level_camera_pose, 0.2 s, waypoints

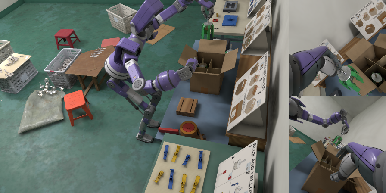R 162 1037 1348, 23 85 48, 37 -53 76, 62, tips 15 9 124, 24 85 125, 6 85 125, -10 41 66. L 321 884 1717, 9 99 -5, -85 10 52, 0, tips 16 -38 124, 24 -52 125, 6 -54 125, -11 -43 56. Base. Camera 1326, -10 67 73, 99 14 0
R540759587523585548537447576062t500500500i500500500m500500500r500500500 L580721679509599495415510552000t500500500i500500500m500500500r500500500 B500500500

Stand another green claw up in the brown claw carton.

R540759587523585548537447576061 L580721665508599494423510563000t498491497i499505498m500507497
